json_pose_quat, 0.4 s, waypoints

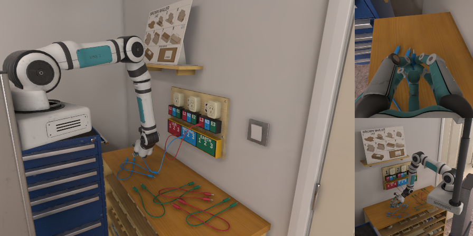R 614 113 68, 40 65 -65, 23 -75 -62, 16, tips 0 -18 147, 17 -6 147, 6 6 144, 12 -17 94, -9 -4 144. Camera -250 -697 593, 81 53 -26, 55 -84 2
{"arm": {"position": [0.614, 0.113, 0.068], "rotation": [0.349, -0.906, -0.035, -0.235], "gripper": 0.016, "thumb": [0.000, -0.018, 0.147], "index": [0.017, -0.006, 0.147], "middle": [0.006, 0.006, 0.144], "ring": [0.012, -0.017, 0.094], "little": [-0.009, -0.004, 0.144]}}

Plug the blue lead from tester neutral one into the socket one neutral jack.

{"arm": {"position": [0.598, 0.095, 0.200], "rotation": [0.261, -0.901, 0.152, -0.312], "gripper": 0.000, "index": [0.018, -0.006, 0.147], "middle": [0.000, 0.001, 0.139], "little": [-0.001, 0.002, 0.139]}}
